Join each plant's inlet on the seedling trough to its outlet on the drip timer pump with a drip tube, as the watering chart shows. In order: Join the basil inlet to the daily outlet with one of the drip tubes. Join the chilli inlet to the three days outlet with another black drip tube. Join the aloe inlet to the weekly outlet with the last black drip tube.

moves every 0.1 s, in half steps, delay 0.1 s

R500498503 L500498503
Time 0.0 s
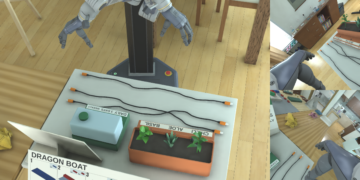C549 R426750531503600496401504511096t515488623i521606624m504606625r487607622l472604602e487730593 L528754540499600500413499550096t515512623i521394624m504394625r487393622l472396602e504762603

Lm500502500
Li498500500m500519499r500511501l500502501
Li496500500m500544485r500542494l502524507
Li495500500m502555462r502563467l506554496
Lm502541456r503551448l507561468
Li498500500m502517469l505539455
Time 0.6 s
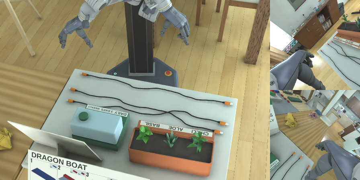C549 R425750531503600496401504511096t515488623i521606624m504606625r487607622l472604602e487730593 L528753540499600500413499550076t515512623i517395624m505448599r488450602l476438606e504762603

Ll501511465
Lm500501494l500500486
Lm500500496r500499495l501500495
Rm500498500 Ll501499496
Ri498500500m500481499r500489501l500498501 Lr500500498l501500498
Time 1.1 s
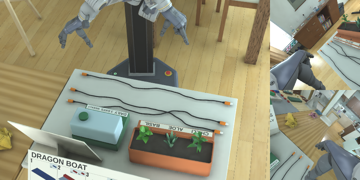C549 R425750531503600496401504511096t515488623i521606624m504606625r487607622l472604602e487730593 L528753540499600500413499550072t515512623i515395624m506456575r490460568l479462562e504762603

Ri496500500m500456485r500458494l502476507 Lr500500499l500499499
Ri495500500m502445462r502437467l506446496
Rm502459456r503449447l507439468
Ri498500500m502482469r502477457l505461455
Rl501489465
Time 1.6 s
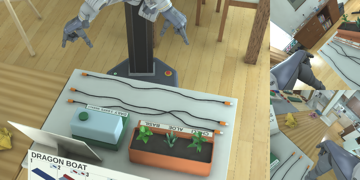C549 R426750531503600496401504511072t515488623i516604624m506545585r490540580l478541586e487730593 L528753540499600500413499550072t515512623i515395624m506456575r490460566l479461560e504762603

Rm500499494l500500486
Rm500500495r500500498l501500496
Rr500500498l501500498 B504501500
Rr500500498l501500498 B515505500
Rr500500498 B527509499
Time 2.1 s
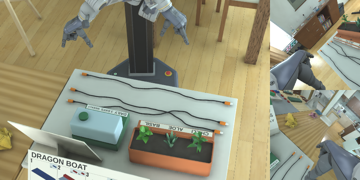C549 R426750530503600496401504511072t515488623i515605624m506543574r490539569l479538562e487730593 L528753539499600499413499550072t515512623i515395624m506456575r490460566l479461560e504762602

Rr500500498l500500499 B533511499
L505506491 B532511499
Rr500501499l500501499 B524508500
Rr500501499
hold
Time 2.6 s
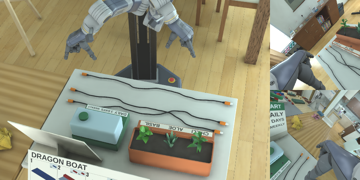C549 R431751513503600497401503511072t515488623i515605624m506543574r490540567l479539560e491730577 L533755521498600501413498550072t515512623i515394624m506456575r490460566l479461560e509762587

hold
hold
hold
hold
hold
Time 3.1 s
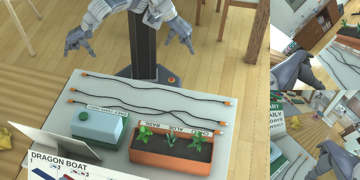C549 R430750515503600496401504511072t515488623i515605624m506543574r490540566l479539560e491730577 L532754524499600500413499550072t515512623i515394624m506456575r490460566l479461560e508762587

hold
hold
hold
hold
R499498498
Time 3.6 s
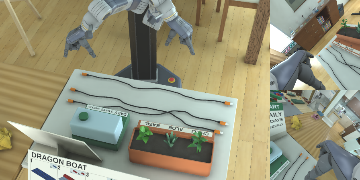C549 R430750515503600496401504511072t515488623i515605624m506543574r490540566l479539560e491730577 L532753524499600500413499550072t515512623i515394624m506456575r490460566l479461560e509762587

R496494498498500501500
R493488495494500502500e491508495
R488482491490500503500e485512491
R486478488488500504500e483510488
R485472484488498504500e479514486
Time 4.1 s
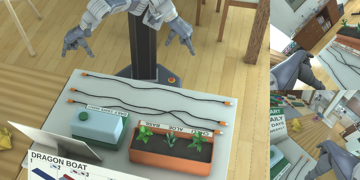C549 R428747513501600491401502511072t515488623i515605624m506543574r490540566l479539560e489731576 L532754524498600500413499550072t515512623i515394624m506456575r490460566l479461560e509762587

R484466480485498507500e472518484
R483462478483496508500e469520483
R484460477483494511500e466520483
R487458477483492511500e462524484
R490456475481492512500e458526485
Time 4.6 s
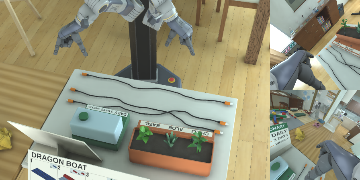C549 R423738506494597477400496507072t515488623i515605624m506543574r490540566l479539560e482736573 L532754524499600500413499550072t515512623i515394624m506456575r490460566l479461560e509762587

R495456474483490514500e453528486
R502460473484486515500e452530487
R507464474485482517500e449532489
R516472475488480517500e445532492
R524482476492478519500e444532496
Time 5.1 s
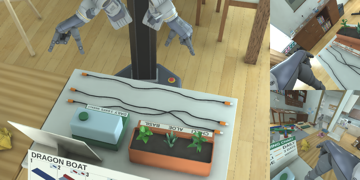C549 R423727497485591462402482496072t515488623i515606624m506543574r490540566l479539560e470744569 L532754524499600500413499550072t515512623i515394624m506456575r490460566l479461560e509762587

R529498475494478522500e441536503
R536520474497476525500e443542512
R543544474501476530500e444548523
R550568476502474532500e446552532
R555588483505472529500e448552538
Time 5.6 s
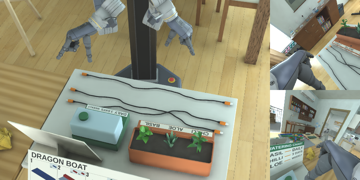C549 R432732489472585456413458476072t515488623i515606624m506543574r490540566l479539560e454754571 L532754524499600500413499550072t515512623i515394624m506456575r490460566l479461560e509762587

R557604491509470528500e451548541
R542612502517470528500e449542542
R511612514528470529500e441536541
R473602524541472534500e436528538
R445584527547476534500e437518534
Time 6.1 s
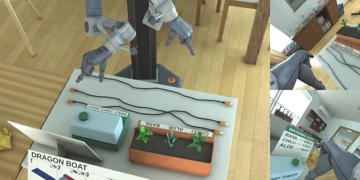C549 R440762489460583462438444445072t515488623i515606624m506543574r490540566l479539560e439767582 L532754524498600500413499550072t515512623i515394624m506456575r490460566l479461560e509762587

R436570532547480534500e443514532
R439564535545480531500e449512532
R447562539544482527500e456510534
R454558541541482524500e465508533
R461552541539482520500e469508532
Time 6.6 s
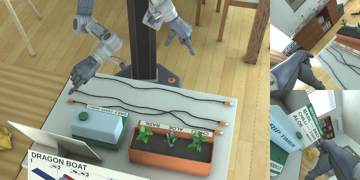C549 R424781500440579488466462414072t515488623i515606624m506543574r490540566l479539560e424771592 L532753524499600500413499550072t515512623i515394624m506456575r490460566l479461560e509762587

R468548537535484516500e475508530
R474544535531486514500e480506526
R479538532529486511500e483504524
R484530528523488507500e488504520
R488524524518490506500e491504517
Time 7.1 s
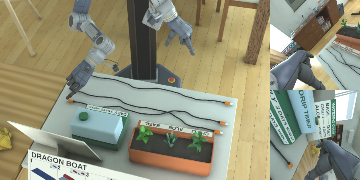C549 R415793509431572502484487402072t515488623i515606624m506543574r490540566l479539560e418774601 L532754524499600500413499550072t515512623i515394624m506456575r490460566l479461560e509762587

R492518522515492506500e493502513
R494512515511496504500e495500507
R499508508506498501500e497500502
hold
hold
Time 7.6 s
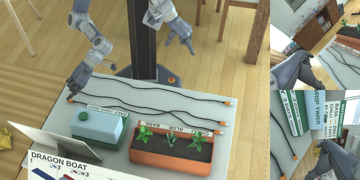C549 R413798513428570505489497401072t515488623i515606624m506543574r490540566l479539560e416774605 L532754524499600500413499550072t515512623i515394624m506456575r490460566l479461560e509762587

hold
hold
hold
R500496503
R501496504
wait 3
L506506495499504496500
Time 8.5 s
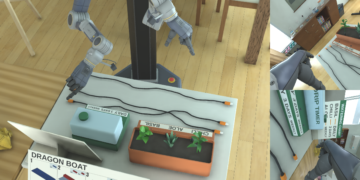C549 R413797514428570506489497401072t515488623i515606624m506543574r490540566l479539560e416774605 L532754524499600500413499550072t515512623i515394624m506456575r490460566l479461560e509762587

R501500502t500504501i500496501 L510514484498508491500t500496501i500504501e500508510
R501502502500498500500t500512501i500489501 L519528470496514482500t500488501i500511501e497512522
R501502502i500488501 L528540458496522475500i500512501e511522527
R501504502t500513500i500487500 L535550447494526469500t500487500i500513500e532532528
R501504502498498501500t500512500i500487500 L542556440493528465500t500488500i500513500e549540527
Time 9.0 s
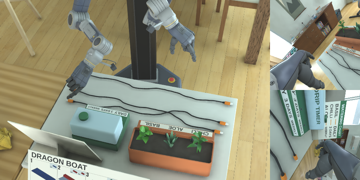C549 R413798514429570505490497401056t515498624i516595625m506543574r490540566l479539560e416775605 L536759517511599497420510559057t515502624i516405625m506456575r490460566l479461560e510765591

R501504502t500513500i500487500 L542560437492530463500t500487500i500513500e559540527
R501504502500498500500t500514500i500487500 L540562438490530462500t500486500i500513500
R501504502t500512500i500488500 L538564442490530462500t500488500i500512500
R501504502500498500500t500510500i500488500 L540564444492532463500t500490500i500512500
R501504502t500508500i500494500 L541562448490534465500t500492500i500506500
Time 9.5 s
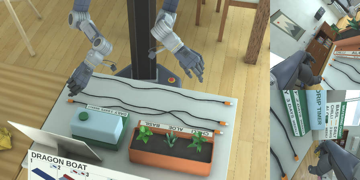C549 R414799513428570504491496400027t515517624i516575625m506543574r490540566l479539560e417775606 L548775499542589484447538576028t515483624i516425625m506456575r490460566l479461560e523774598

R501506504501498502500t500508500i500496500 L541560452488534469500t500492500i500504500
R501506504t500503499i500494499r500500499 L544556458489536473500t500497500i499503500
R501506502500498500500t502521493i503476492m500500498r500500497l500500498 L543552464492540476500t500497500
R501506502t500505499i500495499m500501500r500500499l500500499 L542550470493542478500t501491498i501510498m500500498r500500499l500500499
R500506503t501519494i502485494m500500498r500500498l500500498 L542546472497542480500t500498500i500501500m500500499
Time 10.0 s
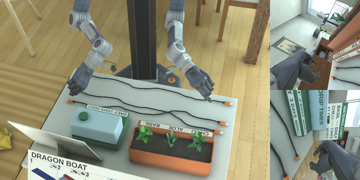C549 R414801514428569503493497400007t516530623i516560623m506543573r490540565l479539559e417775608 L560791485556573461487554583015t515474624i515433625m506456575r490460566l479461560e534779605

R500504503500498500500t499491503i498513504m500500502r500500501l500500501 L538540478504538482500t500491498i501509498m500500499r500500499l500500499
R501502502 L535530483508534484500t499503501i499496501m500500501r500500501
R501502502t499488504r500500502 L530522487512528483500r500500501
R498502501498498501500 L527516492521522481500l500500501
R500504503 L519516495528518481500
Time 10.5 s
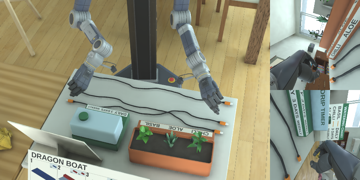C549 R414803514428569502494497400010t515529624i516565625m506543575r490540566l478539559e417776608 L569801478552566446524549584009t515470624i515436625m506456574r490460566l479461559e542779605

R500506503 L510518500534512479500t500501500
R501514502500498500500 L503518500538506478500
R500522503 L498522504535502480500
R500524503 L497524505529498485500
R500522503 L497522505520498490500
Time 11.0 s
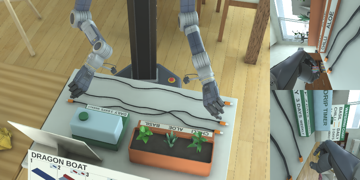C549 R414806514427569501496497400012t515527625i516566625m506543575r490540566l478539560e418776610 L572807478561570462539515591012t515472624i515435625m506456574r490460566l479461560e549777598

R501516502 L498514504511498494500
L500506503
hold
hold
hold
R498500501
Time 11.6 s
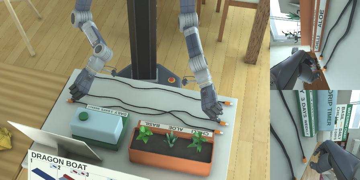C549 R414810514427569500496496400012t515527625i516566625m506543575r490540566l478539560e419777611 L572810479565570470538504592012t515472624i515435625m506456574r490460566l479461560e549776595

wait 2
R500502503 L500502503
R500508503 L500508503
R500518503 L498516504502500499500
R501524504502500499500 L498522504
R501526504 L498526504
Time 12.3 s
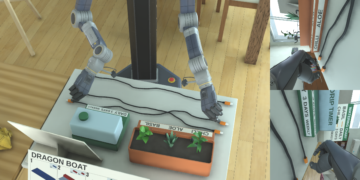C549 R413812514427569501496497400012t515527625i516566625m506543575r490540566l478539560e419777611 L572812479565570471538503592012t515472624i515435625m506456574r490460566l479461560e549776595

R500526503 L500526503
R500522503 L501522504
R500518503 L500518503
R498512501 L500514503499500498500
R498508501 L500506500
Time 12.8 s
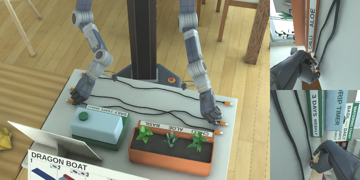C549 R414819514428569501496497400012t515527625i516566625m506543575r490540566l478539560e420777612 L572819480565570471538503592012t515472624i515435625m506456574r490460566l479461560e548776595

L501502502
R501500502
Rt501505500i500497500 Lt501496500i500504500
Rt501506500 Lt501495500i500505500
Rt501506500i500496500 Lt501495500i500505500
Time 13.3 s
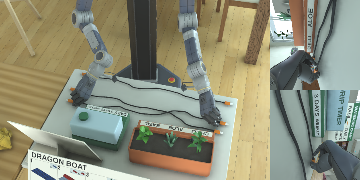C549 R414820514428569501496497400010t514529625i516565625m506543575r490540566l478539560e420777611 L572820479566569471538503592010t514471624i515436626m506456574r490460566l479461560e548776595

Rt501506499i500496500 Lt501495500i500505500
Rt501506499i500496500 Lt502495500i501505500
Rt501505500i500496500 Lt501495500i501506500
Ri501496500 Lt501495500i501507500
Rt501504500i501495500 Lt501495500i501507499
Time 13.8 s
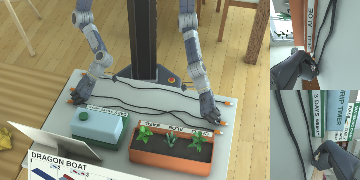C549 R414820514428569501496497400000t514537624i516559625m506543575r490540566l478539560e420777611 L572820479566569470538503592000t514464625i516442626m506456574r490460566l479461560e548776595

Rt501502500i500499500 Lt501499499i501505498
Rt501504498i501495498m500500499r500500499 Lt501494498i501508497m500500499r500500498l500500499
Rt501507497i501493497m500500497r500500497l501500497 Lt501489497i502513496m500500497r500500497l501500497
Rt501506498i501494498
Rt500505499i500496499m500500497r500500497 Lm500500497r500500497l501499497
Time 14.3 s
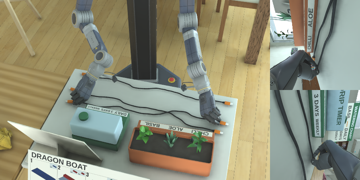C549 R414820514428569501496497400000t515538624i516557625m506544573r490540564l479539558e420777611 L572820479566569470538503592000t514463625i516445626m506456572r490460564l479461558e548776595

Rm500500497r500501498l500501498 Lm500500497r500500497l501500497
Rm500500497r500501498 Lm500500497r500500497
Li502513496m500500497r500500497l500500498
hold
Lt501488497m500500497r500499497l500500498
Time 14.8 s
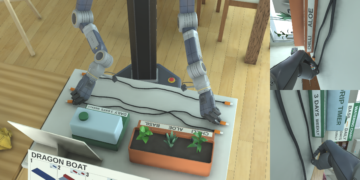C549 R414820514428569501496497400000t514539624i516558625m506544569r490541561l479540555e420777611 L572820479566569470538503592000t514463625i516445626m506456568r491460560l479460554e548776595

hold
R498500501 Lt502487496m500500497l500499498
Li502513496m500500497r499499498
R498502501
hold
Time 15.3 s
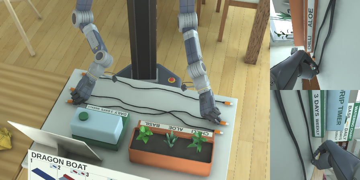C549 R414820514428569501496497400000t514539624i516558625m506544569r490541561l479540555e420777611 L572820479566569470538503592000t514463625i516446626m506456564r490459557l479459552e548776595

Lm500499499r500498499l500499499
Rt501506498i501494498m500500498r500501499l500500499
R498498501t501507498i501493498r500501498l500500498 L501498502
R498494501t501508498i501492498m500500497r500501497l500501498 L501494502
R501484502t501507498i501493498m500500497l500501498 L498484501t502488496i502512496
R506470501499500498500t501505499i501496499m500500499e491498495 L495470504t501491497i501509497m500500502r500500501l500500501
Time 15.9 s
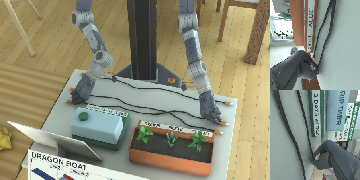C549 R413819514428569501496497400000t515539624i516557626m506544566r490542559l478541553e420777611 L572819479566569471538503592000t514463625i516446626m506455562r490457556l478458551e548776595

R511452501498500497500i501495499r500500501l501500501e490496490 L488452507498500504500t501491498i501508498m500501503r500501503l501501502
R520436500497502492500m500500502 L480434510497498510500m500501504r500501503l501501503
R530426499493506485500l501499502 L470424513494496518500m500501503r500501503
R540422499490508477500 L461422518491492527500
R546422500488510471500 L456426524490488536500
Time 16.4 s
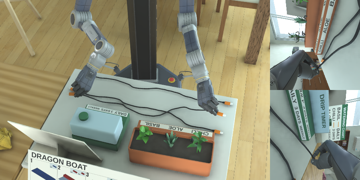C549 R419804513434575500493493400000t515538625i516557626m506544567r490542560l479540554e419776609 L566804482559575469535510593000t514464626i516447626m506456567r490458559l479459554e548777598

R552428502486512465500 L448430528489488541500t502490497i502509497m500500501
R558432503485514461500 L444434526489486544500t502489497i502510497
R559434504485514461500 L440434524490482543500t502488496i502511496m500500499r500500499
R558432503485514461500 L440432521490480543500i501509497l500500499
R558432503485514461500e504486464 L438432518490480543500t502489497i501509497
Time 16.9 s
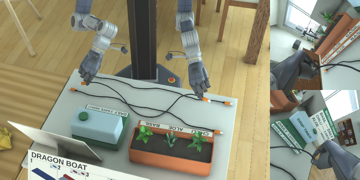C549 R436785513463593494477485404000t515538625i516557626m506544567r490542560l479540555e420775602 L550785488531589467514530594000t514464625i517447626m506456567r490458559l479459554e545778600

R555436502485514461500e506486465 L437436514492478542500t501491498i501508498l501500500
R551444501485514461500e511490471 L441442508495476539500m500500501r500500501l500500501
R549456495484512464500e514494479 L441452503495478539500
R545468490484512464500e515496486 L442466497495478539500
R540482486484514464500 L444482490495476539500
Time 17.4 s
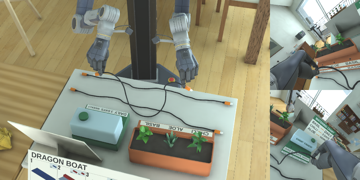C549 R451771512497598482459482410000t515538625i516557626m506544567r490542560l479540555e423772594 L532770490502594465481535592000t514465626i517447626m506456567r490459560l478459554e540777596

R535496480484514464500 L446498486495476539500
R530510474485514461500 L448510482495478539500
R528522471485514461500 L450522478496480541500
R524534466484516464500 L453532473495480542500
R523542462484516464500 L455542472496480544500
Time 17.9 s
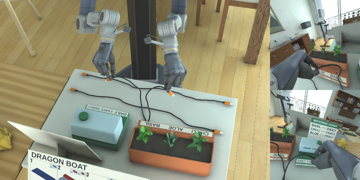C549 R462772504527590467442488420000t514538625i516557626m506544567r490542560l479540555e427774596 L516773485475588459451525583000t514465626i517447626m506456567r490458560l478459554e535775594

R518552455484516464500 L457552465498482542500
R511564449486516465500t501507498i501493498 L457562455499484541500
R505572445487514470500t501508498l500500499 L462568451498488537500
R500570444488512479500t501509497i501491497m500500499r500500499 L466568450498492527500t502489497i501509497
R497558454493508488500t501510497i501490497m500500498r500501498l500501498 L477558457499494518500t502488497
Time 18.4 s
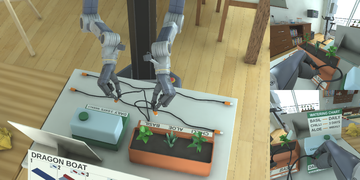C549 R466789489547573451429499430000t514539625i516557626m506544567r490542560l479540554e430777602 L504789473451573453434504575000t514465626i517447626m506456567r490458560l478459554e531774592

R495540468497504492500t502511497m500500497 L488538471t502487496i502510497m500500499r500500499l501500499
R495520484r499501498l500501498 L496520485500498503500t502486496i502511497m500499498r499499498
R498506497t502509497m500501498 L499506496t502487496l500499498
Rt502507498i501493498m500501500 Lt501490497i500508497m500500499l500500499
Rm500500502r500499501l500499501 Lm500501501r500500501l500500501
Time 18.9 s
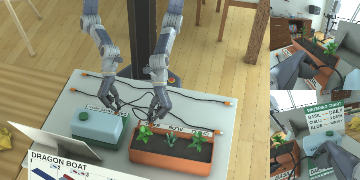C549 R465796483549570448427501432000t513539625i516557626m506545564r490543557l478541552e431776600 L501796467448570451432500573000t514464626i517447626m506455565r490458558l478459553e529771587

Rt502507498r500499502l501499502 Lm500501502r500501502
Rm500499502
hold
R500498500498500497500
R500500500495500491500
R500502500492500481500m500500501r500500501l500500501e493502511
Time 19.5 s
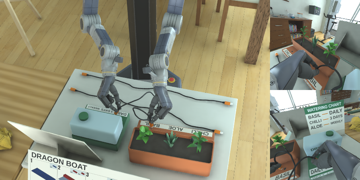C549 R465796482550569447427501432000t513539625i516557626m506544567r490542559l479540554e431776600 L501796466448570451432500573000t513464625i516446626m506456567r490459560l478459554e529771587

R502502499488500471500 Le508500497
R502502499489500470500
R503502500493500478500
R503500500495500487500
hold
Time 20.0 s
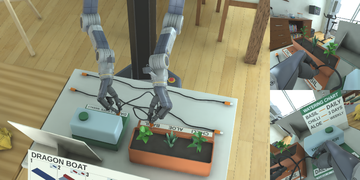C549 R466797482563552443428511431000t513539625i516557626m506544568r490542560l478540555e430778604 L501796467448570451432500573000t513464625i516446626m506456567r490459560l478459554e530771587

hold
R500500503 L497500502
R501504502 L494504502
R501508502 L493506501
R503510500 L496508501
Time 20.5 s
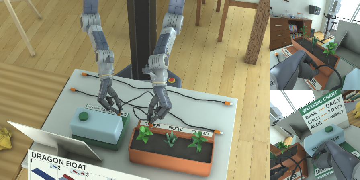C549 R466797481564550442428512431000t513539625i516557626m506544568r490542560l478540555e430778605 L500797467448570451432500573000t513464625i516446626m506456567r490459560l478459554e530771587

R501510502 L498510501
R501508502 L500510503
R500508503 L500508503
R500508503 L501508502
R500506503 L504506502
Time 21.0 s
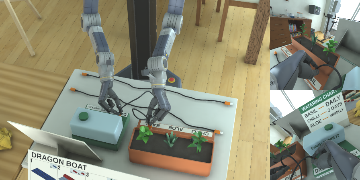C549 R466800481564550442428512431000t513539625i516557626m506544568r490542560l478540555e431778605 L499800466448570451432500573000t513464625i516446626m506456567r490459560l478459554e529771587

R500504503 L504502502498500501500
R495504504 L506502501
R492504503501500502500 L508502497
R492502503507500515500t501508497i501492497 L509502495t502490497i502510497
R495502504511500527500t501509497i501491497m500500499r500500499l501500499 L508502497501500502500t502489497i502511497
